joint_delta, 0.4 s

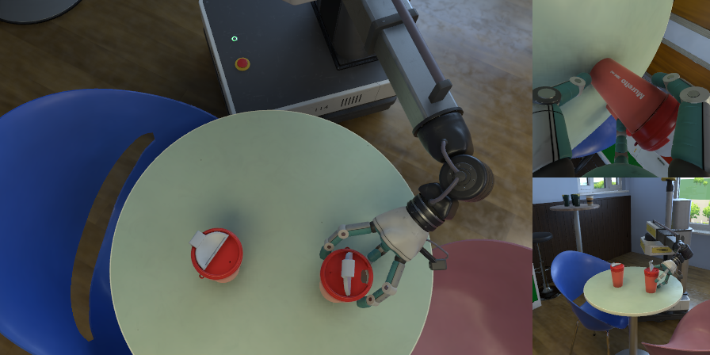R joints -93 155 155 -55 -76 81, 198 819 765, 78 29 -56, 53 19 83, 95, tips 0 -55 147, 48 28 146, -48 28 146. Torso joints 423. Camera 370 913 1636, -9 -33 -94, -96 28 -1

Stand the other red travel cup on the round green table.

R466465465481518491505t500498500i502501500m497501500
